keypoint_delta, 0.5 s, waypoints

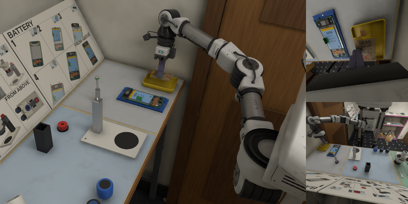R 93 644 1031, -5 98 -20, 29 21 93, 0. Base. Camera 1577, 6 61 79, 100 -10 0

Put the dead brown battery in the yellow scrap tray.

R506542508501499501501499501 B500500500
